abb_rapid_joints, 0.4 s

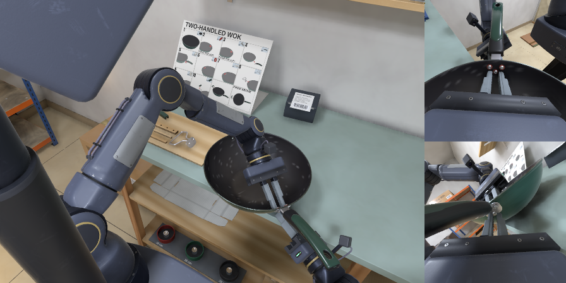R joints 65 68 33 116 62 50 37, 424 -129 55, 48 87 11, 76 -35 -54, 7. L joints -11 65 6 74 31 69 50, 447 -105 66, -49 -68 -55, -77 63 -9, 14. Torso joints 528. Base. Camera -70 -199 746, 64 38 -67, 51 -86 0
T_ROB_R: MoveAbsJ [64.6,68.3,33.2,116.2,62.3,50.3,36.5], vmax, fine, tool0;
T_ROB_R: g_MoveTo 7.0;
T_ROB_L: MoveAbsJ [-11.1,64.9,6.3,74.1,30.8,68.8,50.3], vmax, fine, tool0;
T_ROB_L: g_MoveTo 13.7;
Set_torso [528.5];
Set_base [0.0,0.0,0.0];

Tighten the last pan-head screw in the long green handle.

T_ROB_R: MoveAbsJ [64.5,68.3,33.3,116.1,62.2,50.4,36.6], vmax, fine, tool0;
T_ROB_R: g_MoveTo 4.5;
T_ROB_L: MoveAbsJ [-15.3,67.8,-0.1,67.9,33.2,78.5,77.2], vmax, fine, tool0;
T_ROB_L: g_MoveTo 9.0;
